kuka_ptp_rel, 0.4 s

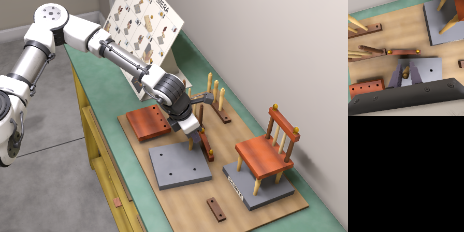R joints -56 106 99 116 -80 -64 -65, 763 -7 93, 38 0 -93, 0 -100 0, 21. Torso joints 614. Base. Camera 323 -761 1020, 32 64 -70, 90 -43 2

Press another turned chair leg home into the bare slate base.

PTP_REL {A1 -1.45, A2 1.40, A3 -8.23, A4 -1.82, A5 -6.26, A6 -6.36, A7 4.20}
